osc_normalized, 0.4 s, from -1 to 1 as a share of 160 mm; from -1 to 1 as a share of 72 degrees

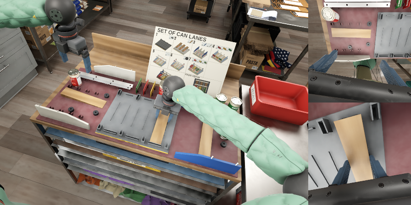R 707 -105 39, -1 9 -100, 22 -97 -9, 49. L 592 249 271, 0 0 -100, 0 -100 0, 110. Camera 190 -282 756, 60 27 -75, 48 -87 7

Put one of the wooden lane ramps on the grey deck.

[-0.002, 0.007, -0.024, -0.056, -0.015, -0.002, 0.29, 0.003, 0.000, -0.001, 0.000, 0.000, 0.000, -1.00]
